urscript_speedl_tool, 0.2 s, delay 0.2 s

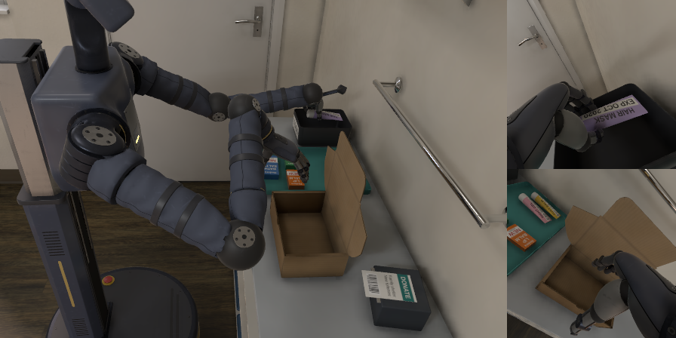R 108 631 846, 0 100 0, 99 0 14, 96, tips 15 -12 123, 21 106 124, 4 106 125, -13 107 122, -28 104 102. L 294 732 1378, 30 92 25, 7 24 -97, 31, tips 15 -25 124, 21 -71 126, 4 -70 125, -12 -68 121, -28 -67 109. Base. Camera 1611, 4 59 81, 100 -6 0

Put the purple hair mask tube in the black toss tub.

speedl(in_tool([0.000, 0.000, 0.000, 0.00, 0.00, 0.00]), a=5) # right
rq_move(0) # right
set_thumb([0.000, 0.000, 0.000]) # right
set_index([0.000, 0.000, 0.000]) # right
set_middle([0.000, 0.000, 0.000]) # right
set_ring([0.000, 0.000, 0.000]) # right
set_little([0.000, 0.000, 0.000]) # right
speedl(in_tool([-0.027, 0.022, 0.082, 0.00, 0.00, 0.00]), a=5) # left
rq_move(213) # left
set_thumb([-0.003, 0.029, 0.006]) # left
set_index([-0.001, -0.019, 0.008]) # left
set_middle([0.000, 0.000, 0.000]) # left
set_ring([0.000, 0.000, 0.000]) # left
set_little([0.000, 0.000, 0.000]) # left
set_base([0.000, 0.000, 0.00])
